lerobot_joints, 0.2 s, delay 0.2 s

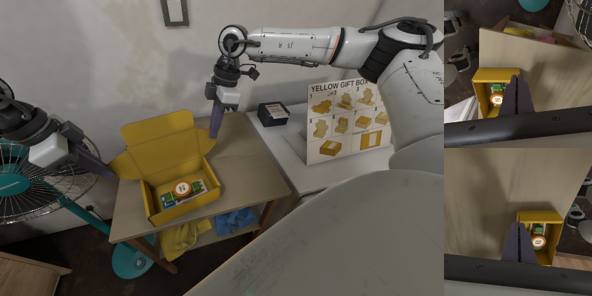R joints 106 55 -104 96 -72 78 -35, 491 -241 1020, 5 23 -97, -96 26 1, 2. L joints 114 23 -121 82 -53 62 -42, 524 69 1004, 0 -26 -97, 100 5 -1, 2. Torso joints 398. Base. Head -33 46. Camera 137 -44 1368, 58 -38 -72, -55 -84 0
{"right_j1.pos": 106.5, "right_j2.pos": 54.6, "right_j3.pos": -103.6, "right_j4.pos": 96.5, "right_j5.pos": -72.0, "right_j6.pos": 78.0, "right_j7.pos": -34.9, "right_grip.pos": 1, "left_j1.pos": 113.8, "left_j2.pos": 22.6, "left_j3.pos": -121.3, "left_j4.pos": 82.0, "left_j5.pos": -53.1, "left_j6.pos": 62.1, "left_j7.pos": -41.8, "left_grip.pos": 1, "t1.pos": 398.0, "forward.pos": 0.0, "left.pos": 0.0, "turn_left.pos": 0.0, "pan.pos": -33.3, "tilt.pos": 45.8}

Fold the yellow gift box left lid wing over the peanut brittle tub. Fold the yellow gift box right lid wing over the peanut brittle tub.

{"right_j1.pos": 110.8, "right_j2.pos": 54.7, "right_j3.pos": -107.1, "right_j4.pos": 111.1, "right_j5.pos": -85.4, "right_j6.pos": 72.0, "right_j7.pos": 21.4, "right_grip.pos": 0, "left_j1.pos": 129.1, "left_j2.pos": 14.6, "left_j3.pos": -136.1, "left_j4.pos": 99.8, "left_j5.pos": -57.6, "left_j6.pos": 41.7, "left_j7.pos": 16.0, "left_grip.pos": 0, "t1.pos": 397.1, "forward.pos": 0.0, "left.pos": 0.0, "turn_left.pos": 0.0, "pan.pos": -33.4, "tilt.pos": 45.8}
